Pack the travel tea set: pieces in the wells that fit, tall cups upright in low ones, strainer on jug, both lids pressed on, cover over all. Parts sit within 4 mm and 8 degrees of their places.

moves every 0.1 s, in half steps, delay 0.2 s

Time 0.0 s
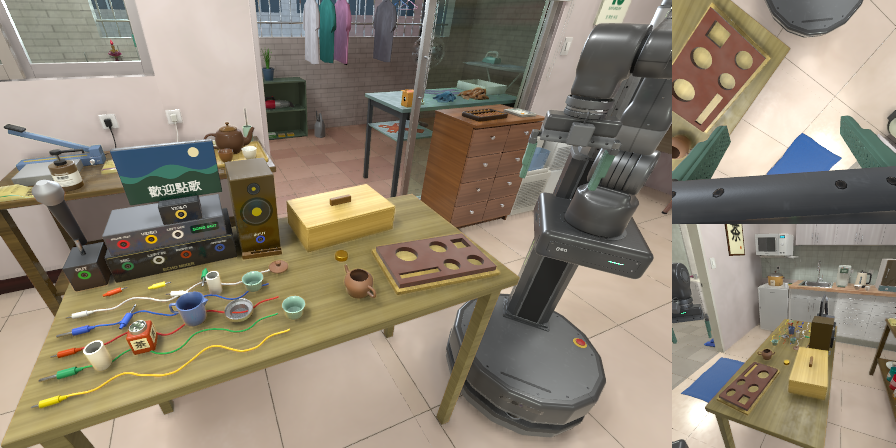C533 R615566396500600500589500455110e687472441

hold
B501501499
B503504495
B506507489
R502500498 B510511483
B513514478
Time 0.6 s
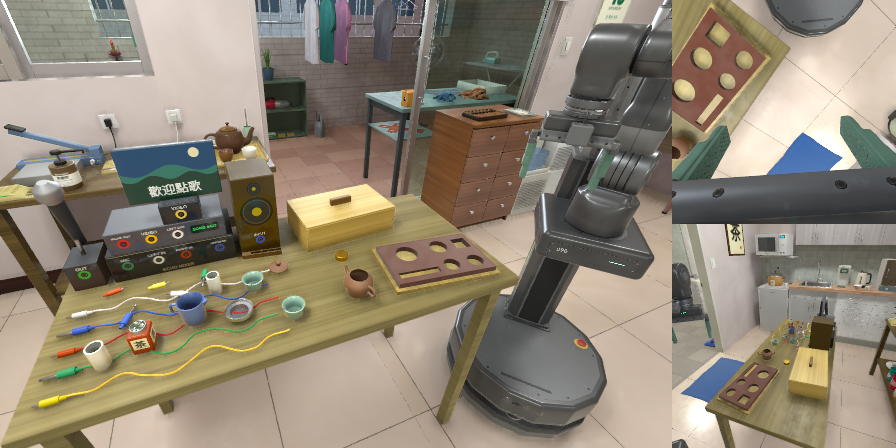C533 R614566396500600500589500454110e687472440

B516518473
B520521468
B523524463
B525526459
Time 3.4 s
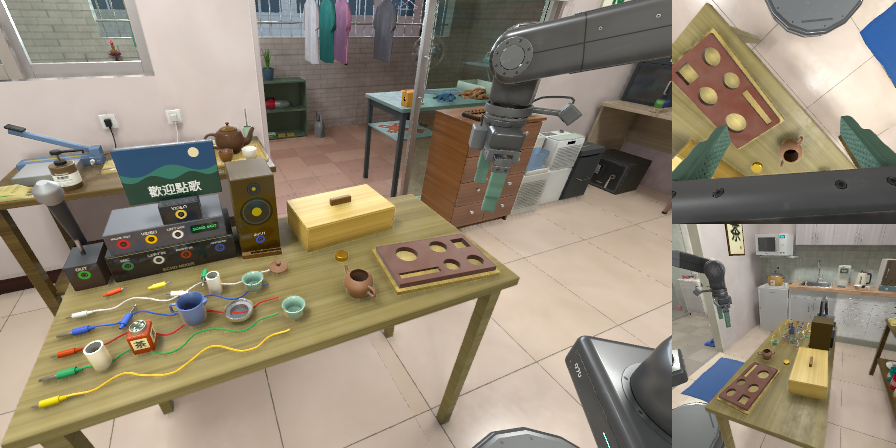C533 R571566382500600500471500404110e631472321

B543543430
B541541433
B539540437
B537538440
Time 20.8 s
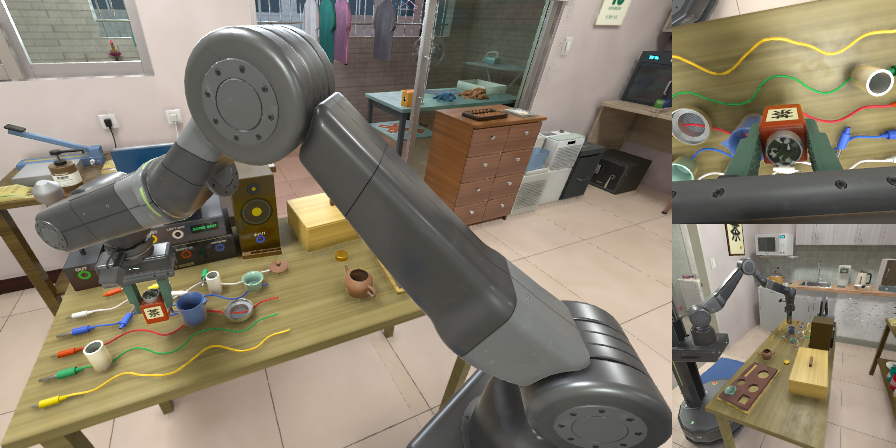C533 R420617360500600500405500470040e488512323

R622500551500502500500
R622500551
R622500551
R622500551502500498500
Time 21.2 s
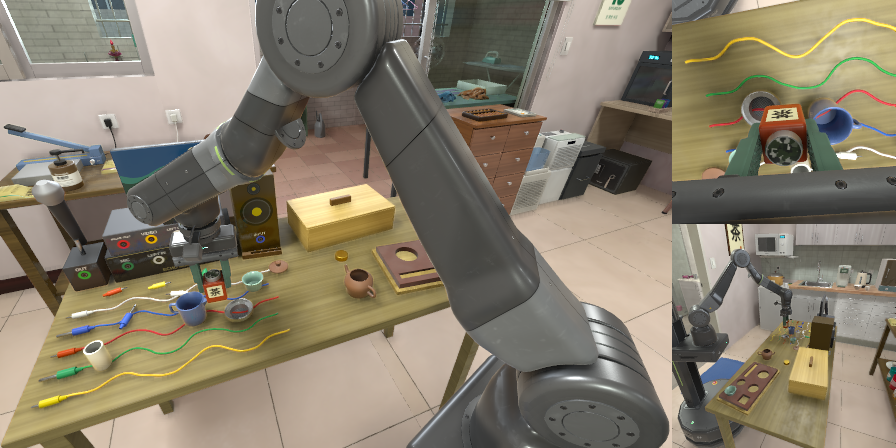C533 R446615372499600500404499471040e502499329

R622500551
R620500551
R620502551500502500500
R620502551
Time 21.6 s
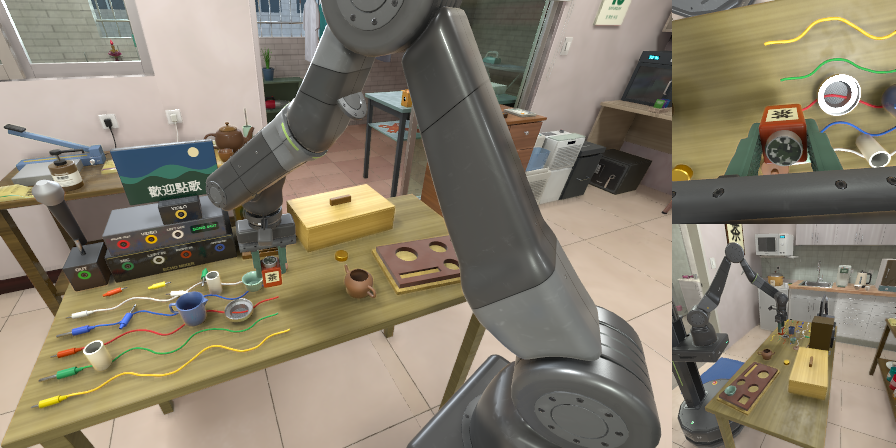C533 R472616384500600500404500471040e515492334

R622500551
R622500551
R620502551
R618502552502502498500
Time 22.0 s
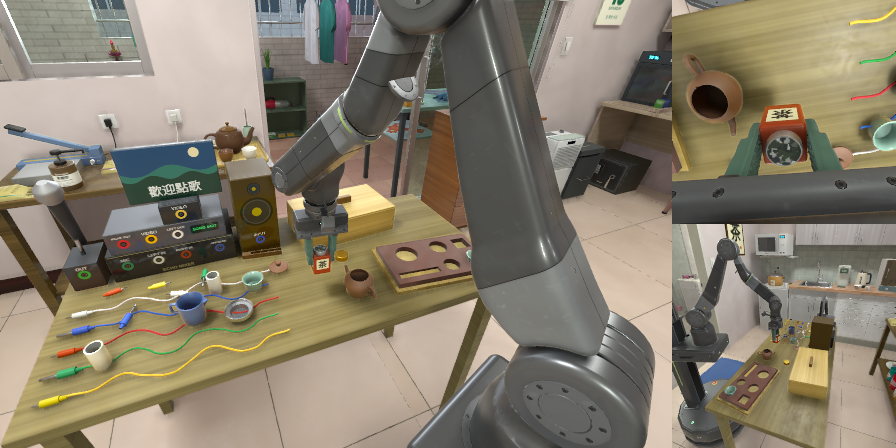C533 R502616397499600500404499472040e531488343

R620502551
R620500551
R620500551
R620502551
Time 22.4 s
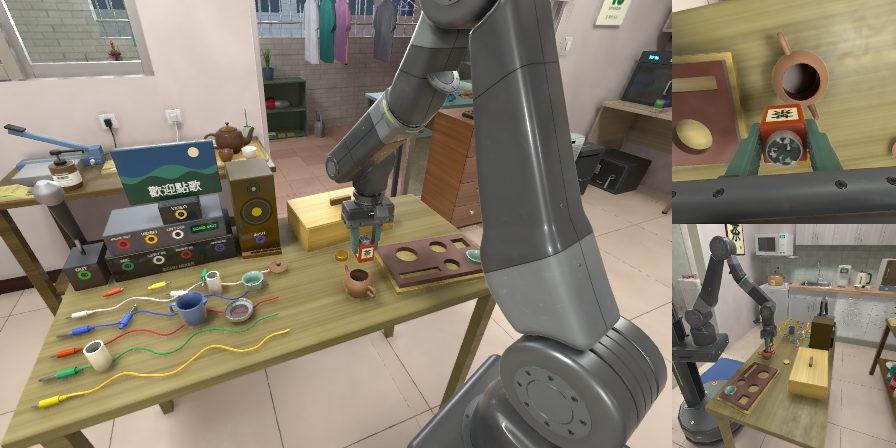C533 R525617407500600500404500473040e539487349

R620502551
R620500551500502498500
R618500552
R618502552
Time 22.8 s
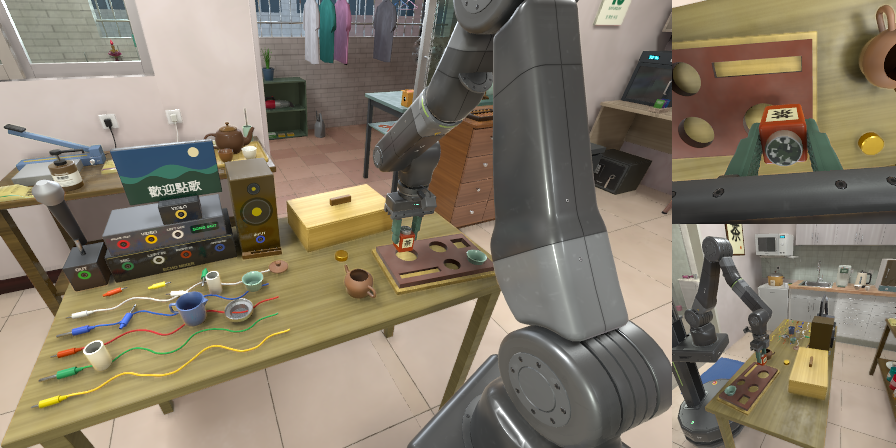C533 R552618418500600500404500473040e551488357

R620502551
R618504552
R612514548
R597524543
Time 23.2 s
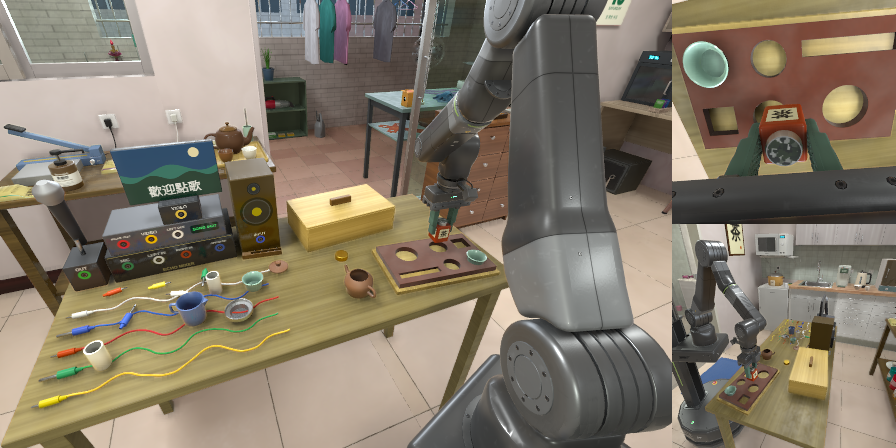C533 R578618430500600500404500473040e564493365

R562532528
R527532512
R506520502
R502504498500502500500
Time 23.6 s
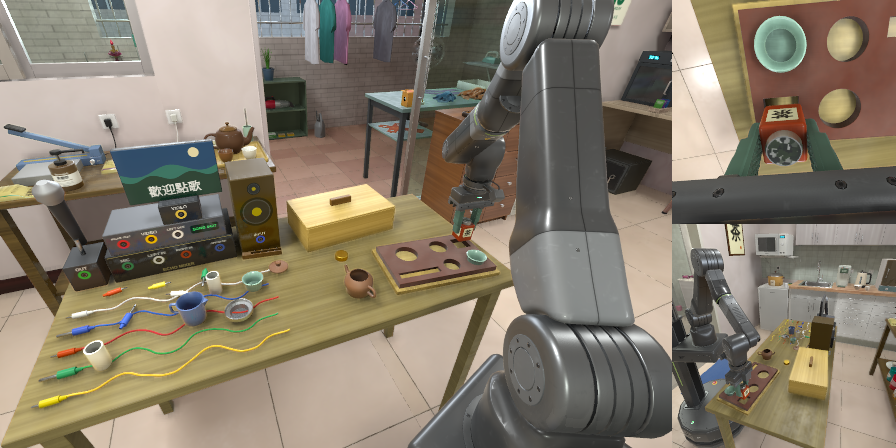C533 R596625438500600500404500473040e575500374

hold
hold
R498498498
hold
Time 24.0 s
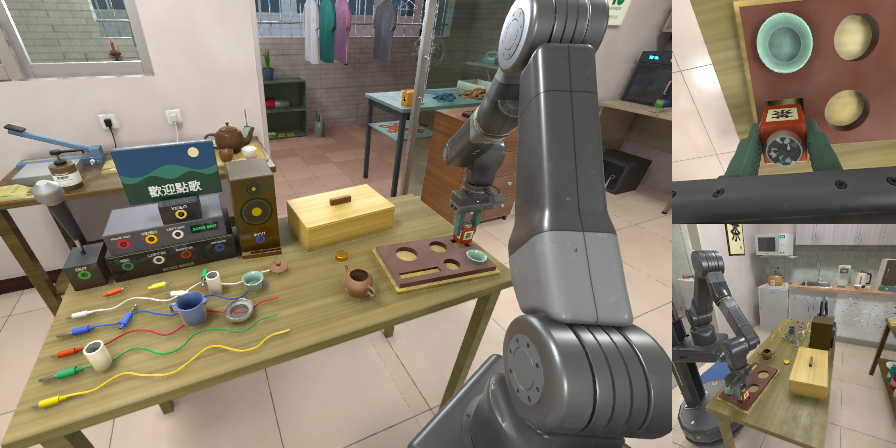C533 R596626438500600500403500474040e575502376

R498498496
R496498496
hold
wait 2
R500510496
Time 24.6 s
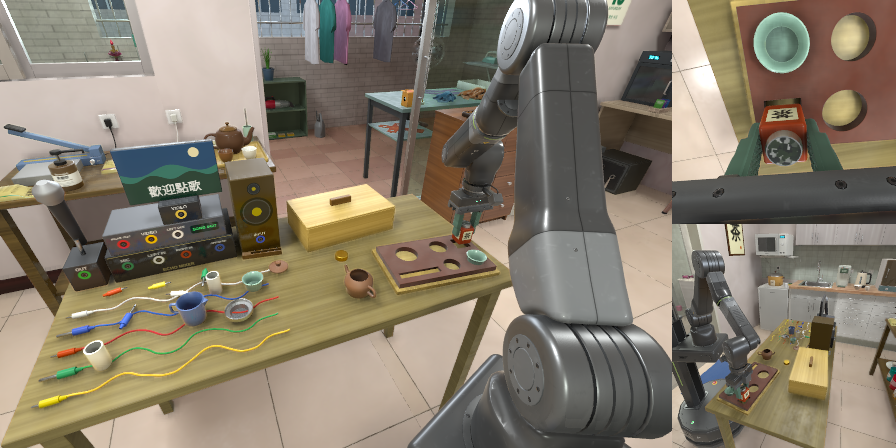C533 R595626438500600500403500474040e575502376

R502520494
R502524494
R500522496
R498514498
R500506498500500500512
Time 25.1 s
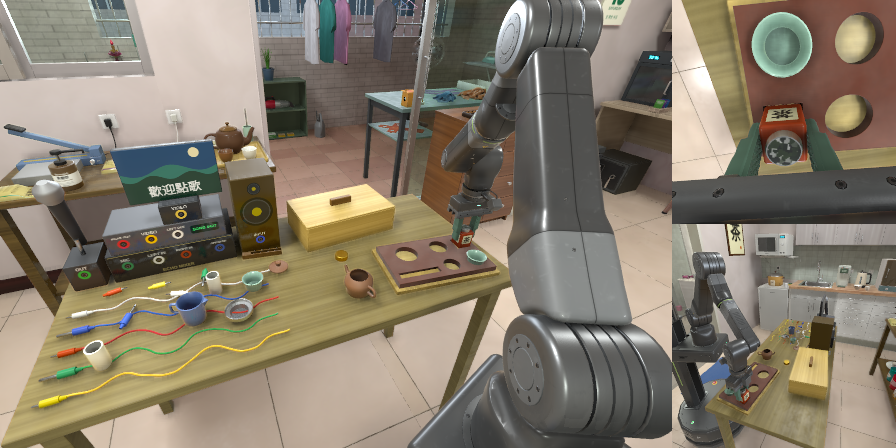C533 R596630438500600500403500474040e575503378

hold
hold
hold
hold
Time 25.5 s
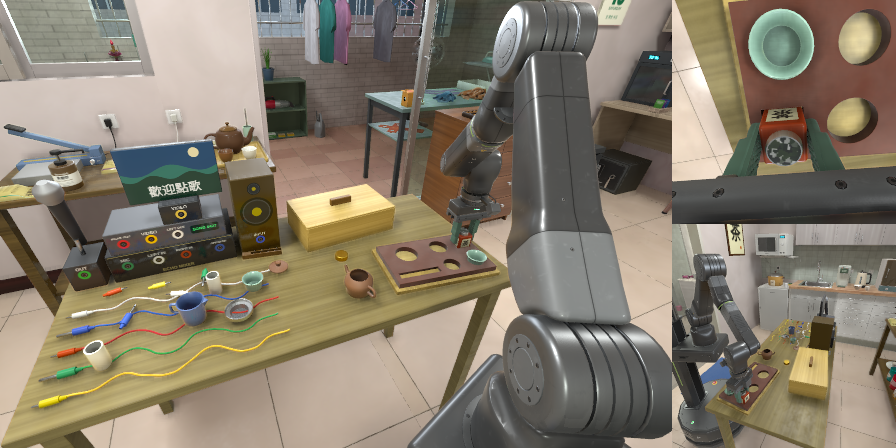C533 R596632438500600500403500474052e575505379

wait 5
R502478496
R500456496
R488434495502498500500
R469426490500496500503
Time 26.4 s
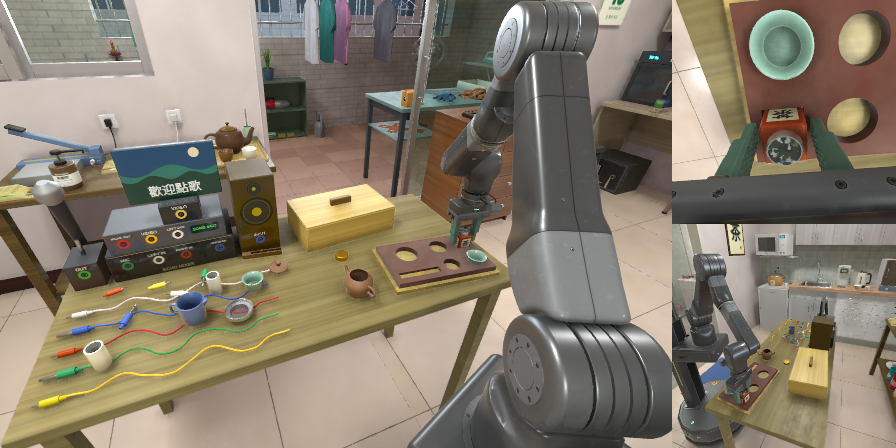C533 R596630437500600500403500474052e575502377

R430442479500492500500
R394466470500490500505
R375488465500488500500
R375500463500486500507
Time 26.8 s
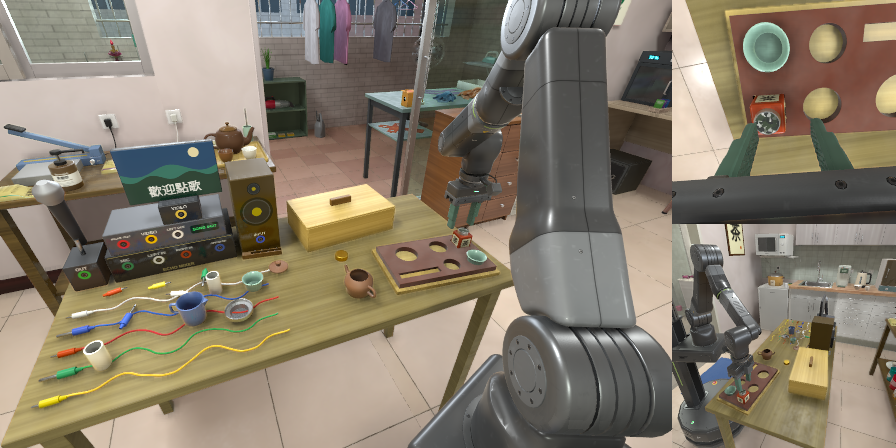C533 R588617435500600501404500471052e571496369

R375506463500486500500
R375506463500486502500
R373508463500486502500
R375508463500488500504
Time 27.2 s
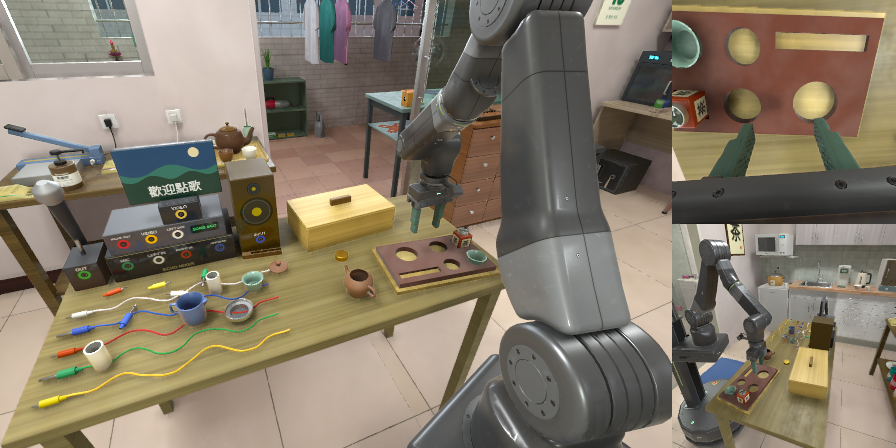C533 R561617428501600501408501462059e557491363

R375506465500488500500
R375506463500486502500
R375506463500486502500
R375506465500486502503
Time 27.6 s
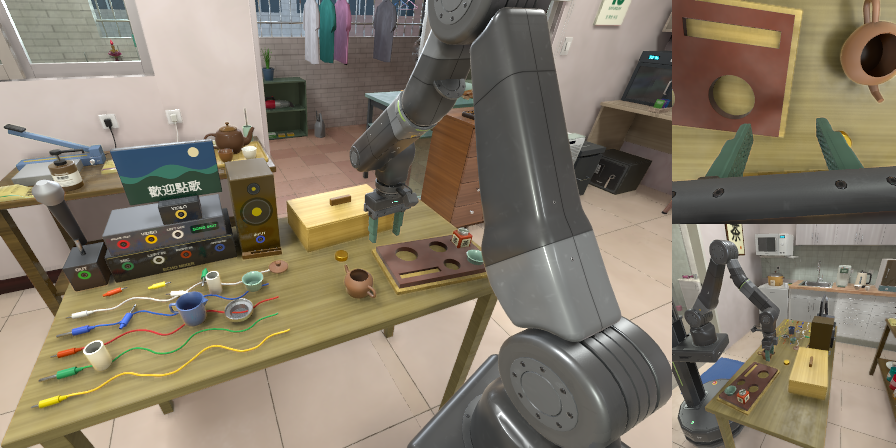C533 R533618420501600501412501453063e543491358

R373508465500486502500
R375508465498488502500
R375506465498488500500
R375506465500486500504
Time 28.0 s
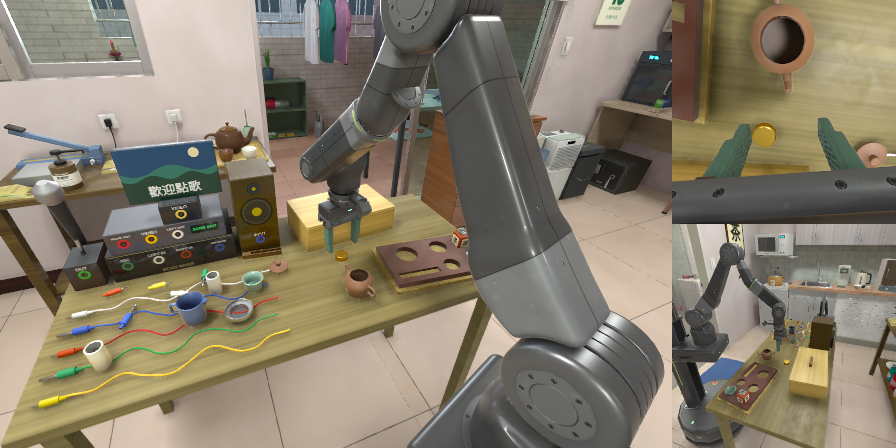C533 R505620412500600501417501444066e529494353

R375508465500486502500
R377508465500488502500
R383510466500488502500
R395516470500488502500
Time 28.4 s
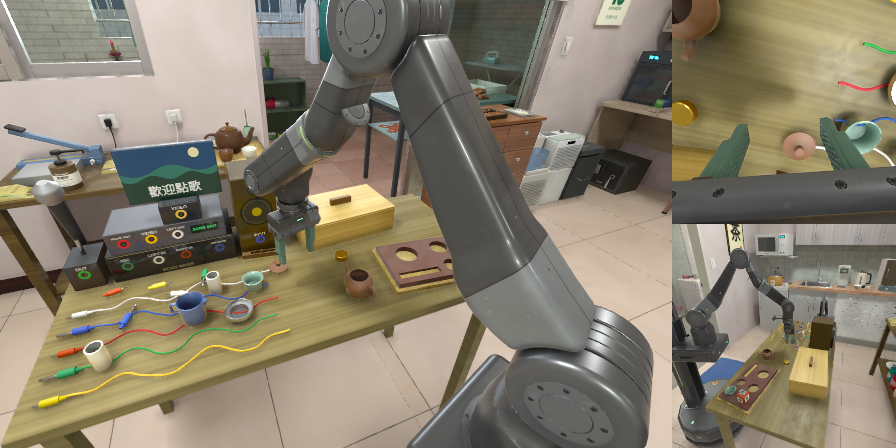C533 R477622404501600500423501436070e515500349

R428522479500492502500
R465524489500496502503
R490516497
hold
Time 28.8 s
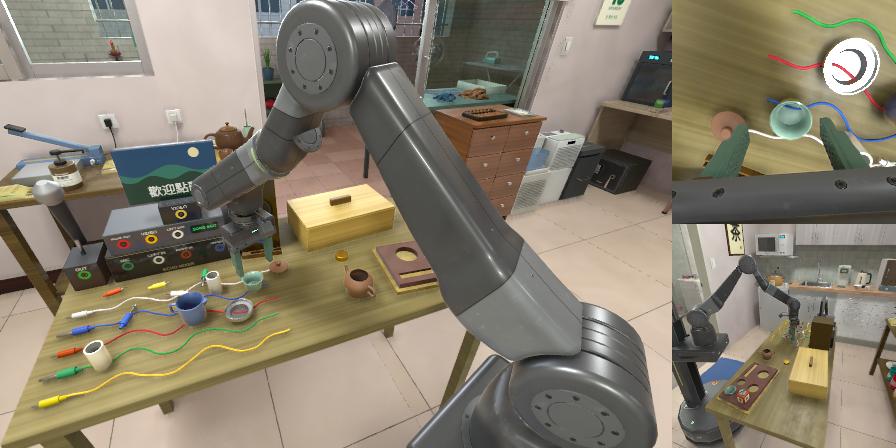C533 R454627398500600501429501429070e502508346

hold
hold
hold
hold
hold
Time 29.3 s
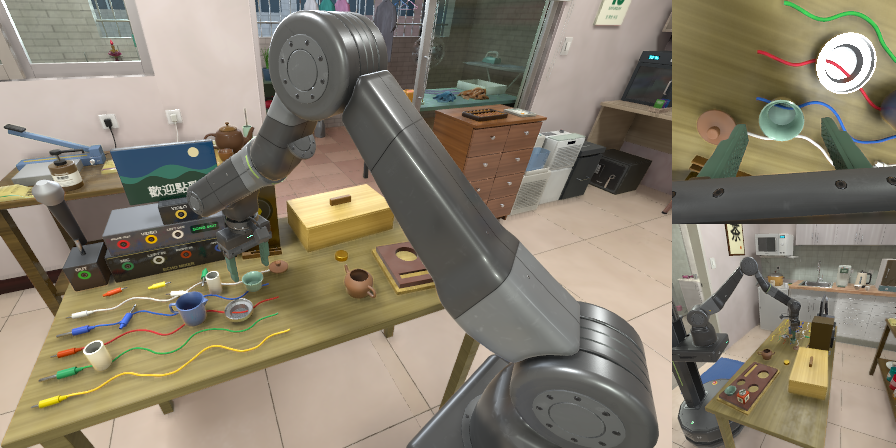C533 R453628397500600500429500429073e501509346

R502498500
R504498502
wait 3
R502516500
R502532502
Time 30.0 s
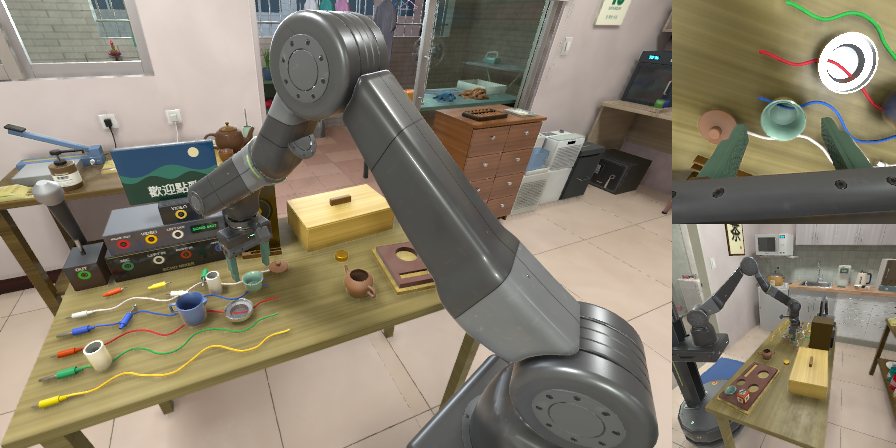C533 R453628398500600500429500429073e501509346

R502538502
R502534500500500500500
R502520500
hold
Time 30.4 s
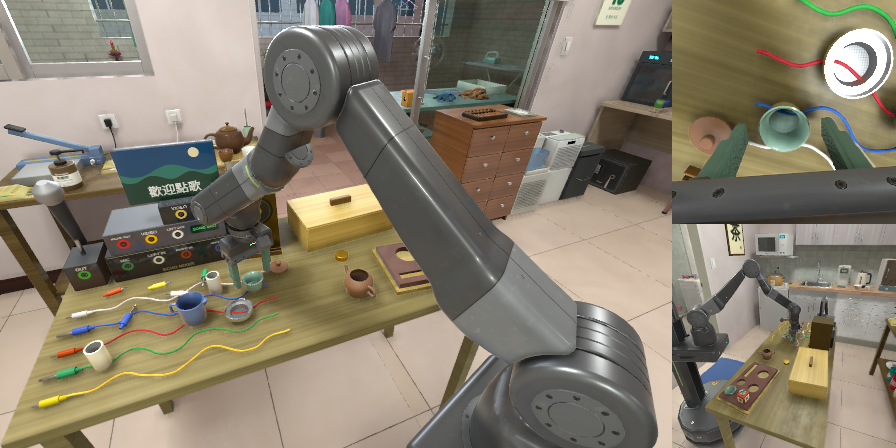C533 R453635398500600500429500429073e499512348

hold
R502498498500500500474
hold
R502498500
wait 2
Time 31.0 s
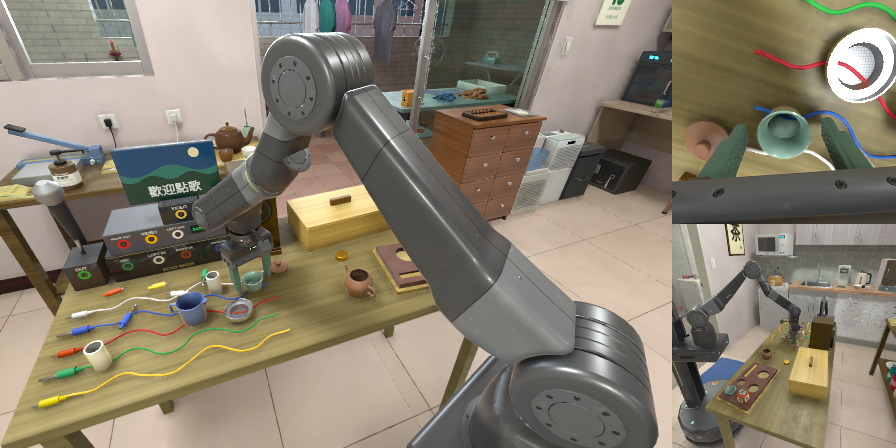C533 R453637398500600500429500429073e498514348

hold
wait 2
R502480498
R508458499
R528432502
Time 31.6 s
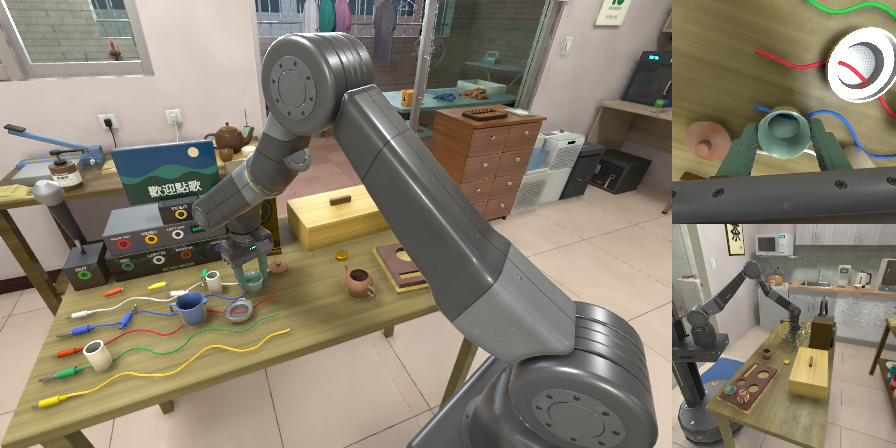C533 R453637398500600500429500429051e498514349

R555422506
R587436510
R611462512
R623484513
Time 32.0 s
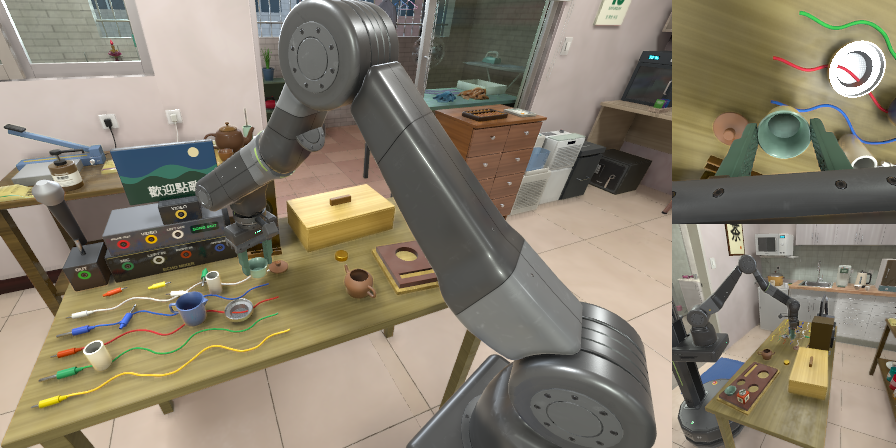C533 R459624399500600500429500429051e506505346

R625496515
R625500515
R625500513
R625500513
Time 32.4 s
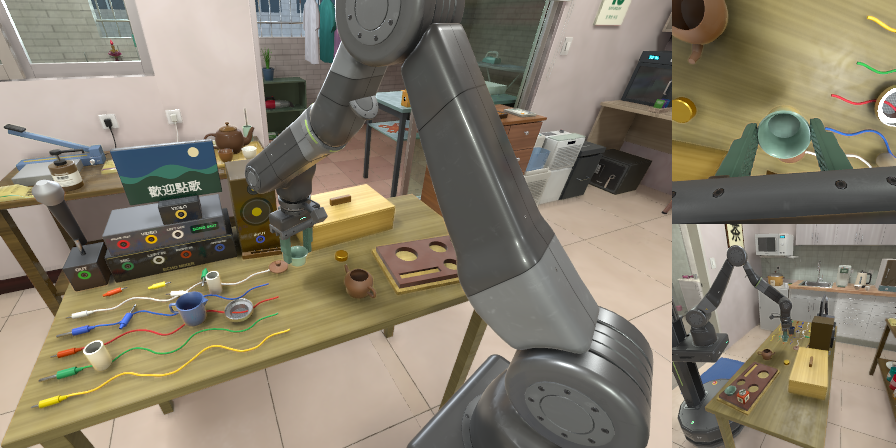C533 R485619402499600500429500429051e520495347

R625500513
R625500513
R625500513
R625500515
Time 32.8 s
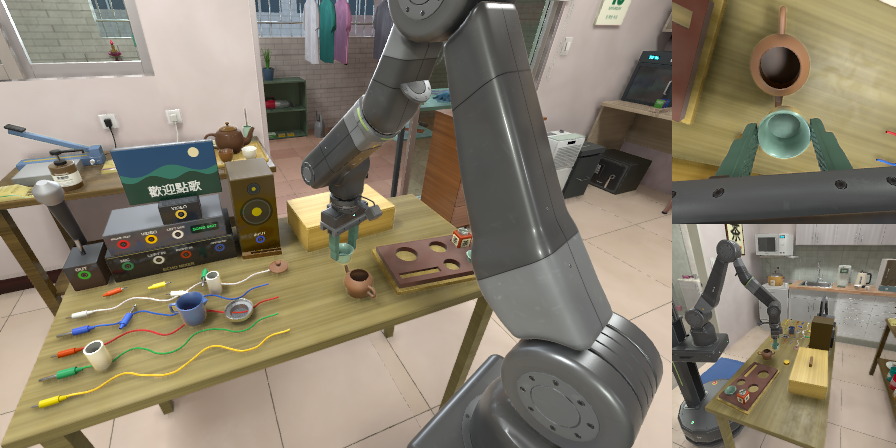C533 R512619406499600500429500429051e534490350

R625500515
R625500513
R623500513
R623502513
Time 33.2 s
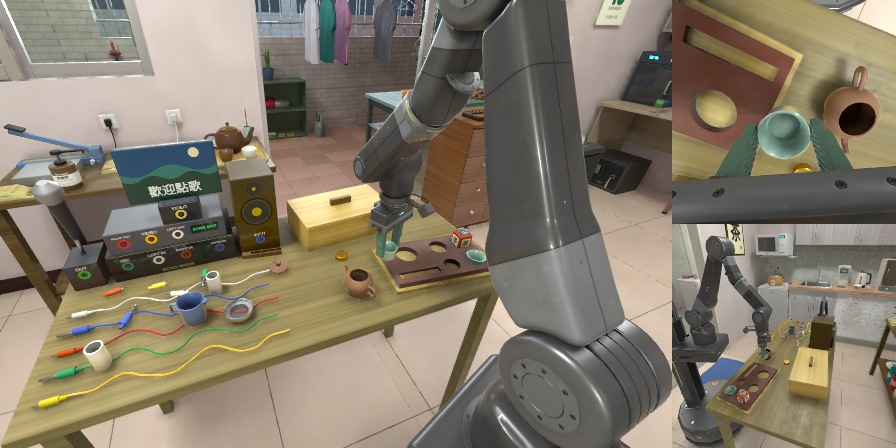C533 R540620409499600500429499429051e547487353

R623504515
R615514514
R601524511
R565532507
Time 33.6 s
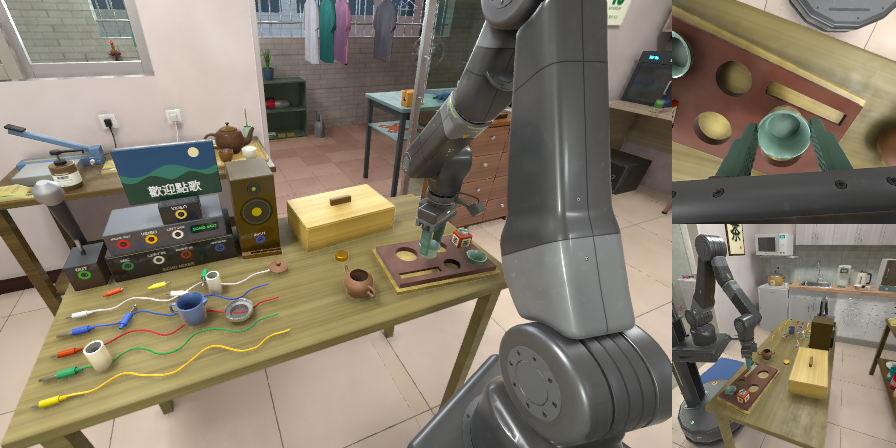C533 R567620412499600500429500429051e560487357

R526532504
R506518502
hold
hold
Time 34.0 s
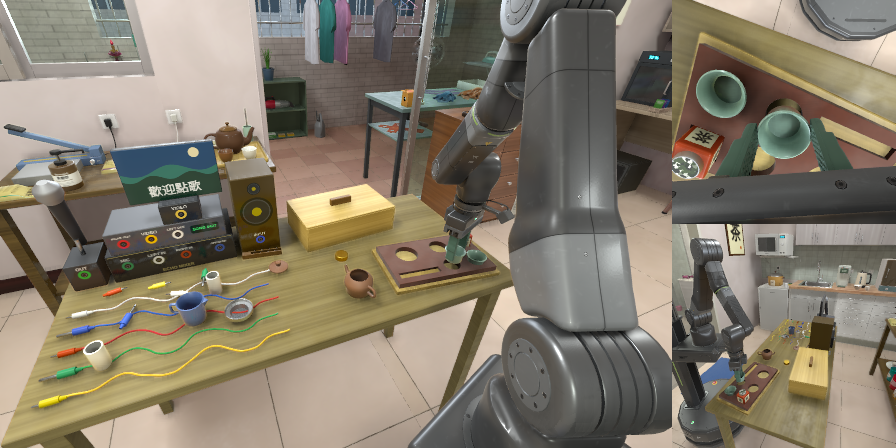C533 R582627414500600500429500429051e568492364

hold
R498500498
hold
R498510496
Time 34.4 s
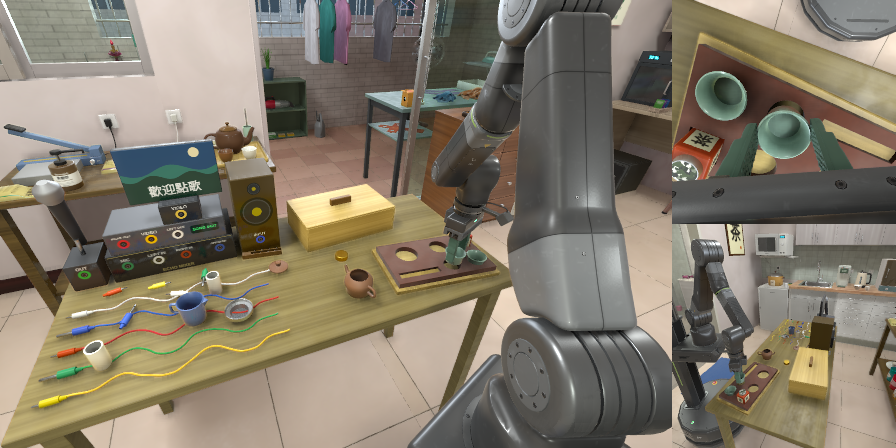C533 R583628414500600500429500429051e568492365

R498520496
R498524496
R500524498
R500516498
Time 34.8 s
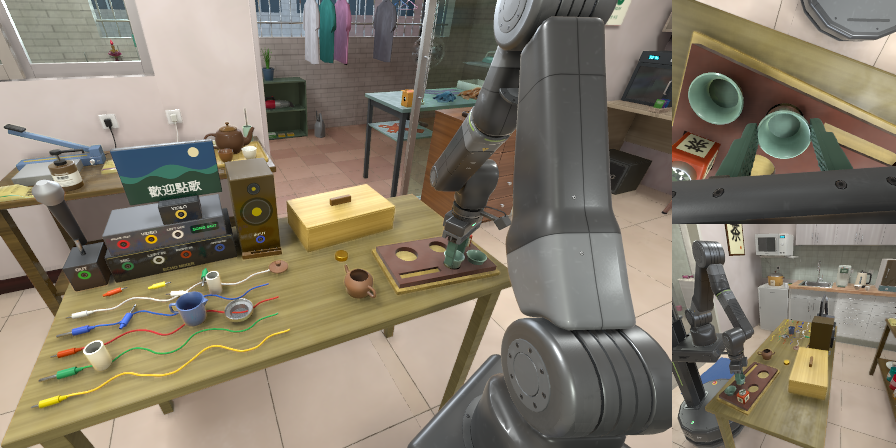C533 R582631414500600500429500429051e568493366

R500506498500500500512
hold
hold
hold
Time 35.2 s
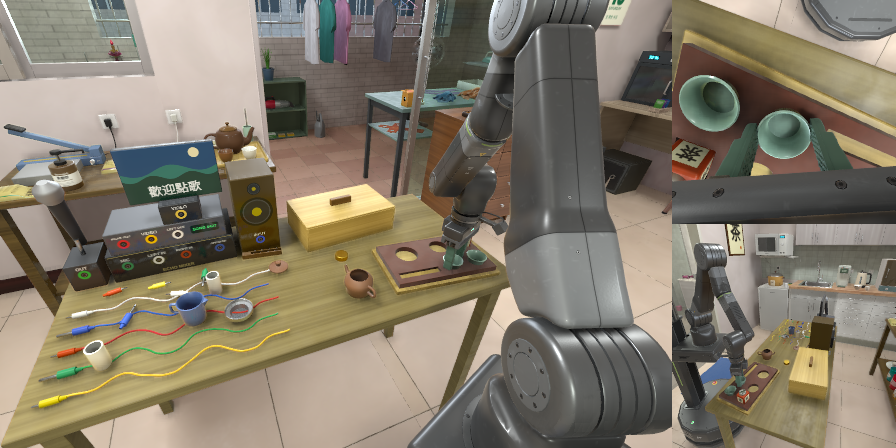C533 R582634414500600500429500429051e568495369

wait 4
R498498496
R496498494
hold
hold
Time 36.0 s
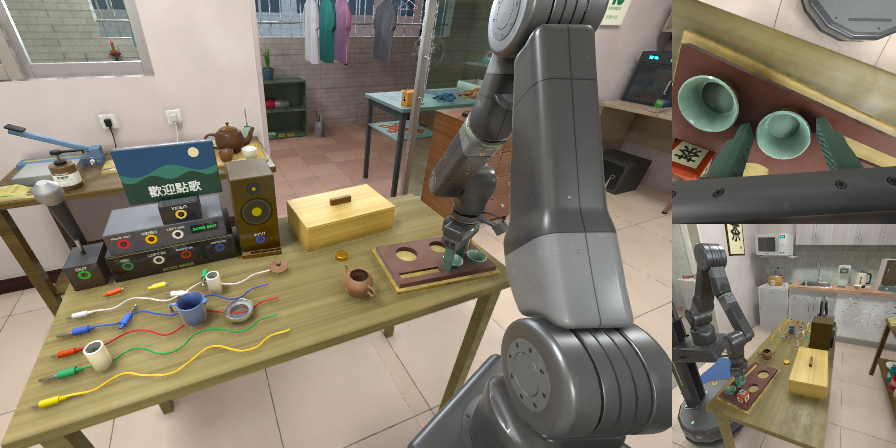C533 R582634414500600500429500429063e567495369

hold
R498480498
R490462495500500500505
R457454485500502500500
R420456476500506500511
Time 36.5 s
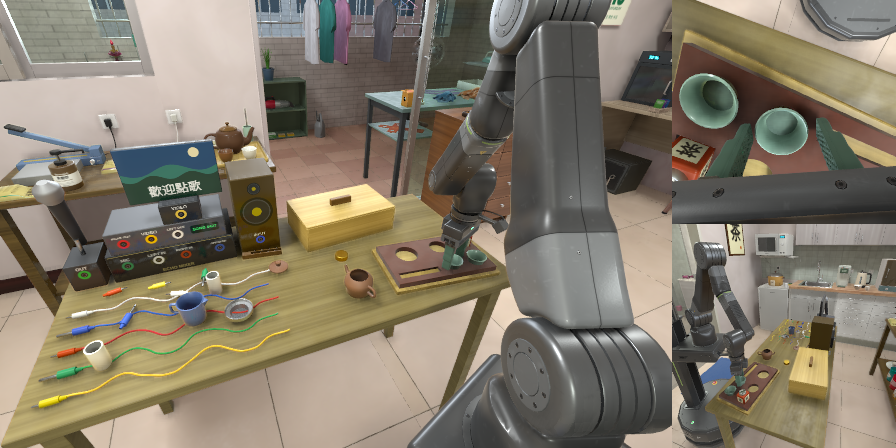C533 R581631414500600500429500429063e567494368

R395466470500508500500
R385478466500508500506
R383484464500508500500
R381486463500506500506
